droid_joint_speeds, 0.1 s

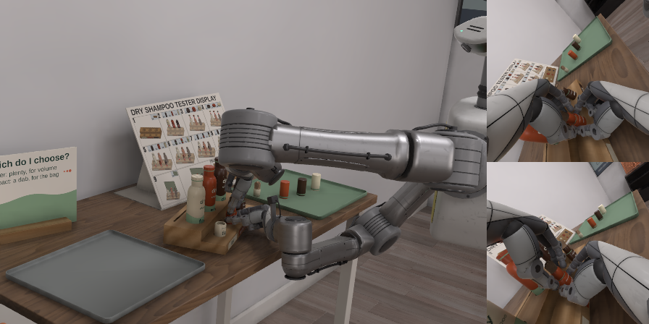R joints 34 -2 -62 81 -51 -108 169, 627 28 881, 96 5 -26, 5 -100 0, 10, tips 16 32 134, 17 68 135, 7 49 68, -11 46 60. L joints 84 53 -97 117 50 -30 26, 627 31 913, 27 0 -96, -26 96 -7, 29, tips 15 -29 134, 25 -74 135, 7 -74 135, -11 -44 71. Torso joints 679. Base. Camera -23 1462 1497, 39 -88 -28, -90 -42 7

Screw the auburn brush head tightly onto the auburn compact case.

[0.00, 0.00, 0.00, -0.01, 0.00, 0.00, 0.00, 1.00, 0.000, 0.000, 0.000, 0.000, 0.000, 0.000, 0.000, 0.000, 0.000, 0.000, 0.000, 0.000, -0.35, -0.34, 0.39, 0.18, -0.78, -1.64, 1.62, 0.72, 0.000, 0.000, 0.000, 0.000, 0.000, 0.000, 0.000, 0.000, 0.000, 0.000, 0.000, 0.000, 0.000, 0.000, 0.000, 0.00]
